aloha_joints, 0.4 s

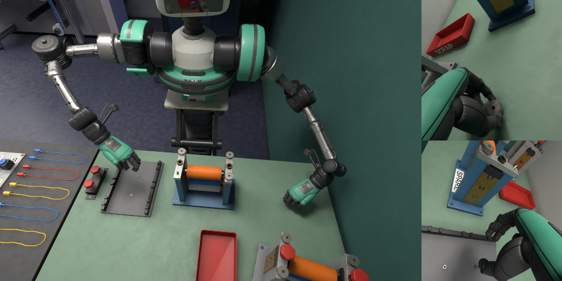R joints 103 85 -113 127 102 -47 -31, 360 -216 170, 0 -1 -100, 43 90 -1, 38, tips 15 20 124, 24 73 126, 6 74 125, -10 40 66, -21 38 59. L joints -2 51 5 85 87 -75 -74, 394 412 17, 0 -1 -100, -48 88 -1, 10, tips 15 -29 124, 15 -64 125, 6 -44 70, -10 -40 62, -21 -40 55. Torso joints 363. Base. Camera 775 98 849, -62 -3 -78, -6 100 1
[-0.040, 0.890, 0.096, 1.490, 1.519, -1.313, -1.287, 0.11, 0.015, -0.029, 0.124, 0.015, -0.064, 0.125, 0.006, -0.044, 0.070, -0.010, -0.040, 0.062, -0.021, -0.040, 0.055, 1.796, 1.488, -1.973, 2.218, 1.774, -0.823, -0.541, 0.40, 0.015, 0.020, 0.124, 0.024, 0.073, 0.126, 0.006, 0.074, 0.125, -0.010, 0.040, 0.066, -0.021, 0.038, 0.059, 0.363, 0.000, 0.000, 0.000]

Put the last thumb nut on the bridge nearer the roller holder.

[-0.043, 0.895, 0.101, 1.498, 1.522, -1.317, -1.280, 0.00, 0.016, -0.038, 0.121, 0.016, -0.054, 0.122, 0.006, -0.044, 0.065, -0.010, -0.041, 0.057, -0.021, -0.041, 0.052, 1.796, 1.489, -1.973, 2.218, 1.774, -0.823, -0.541, 0.40, 0.014, 0.020, 0.124, 0.024, 0.074, 0.125, 0.006, 0.074, 0.125, -0.010, 0.040, 0.066, -0.021, 0.039, 0.059, 0.363, 0.000, 0.000, 0.000]
